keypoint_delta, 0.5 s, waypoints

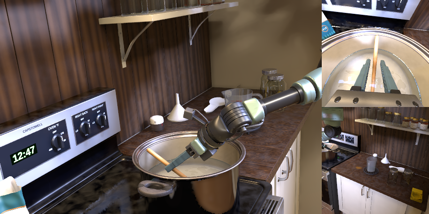R -6 441 895, -66 64 38, 50 0 87, 30. Camera 564, -3 29 96, 100 9 0

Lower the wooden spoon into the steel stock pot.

R553424485
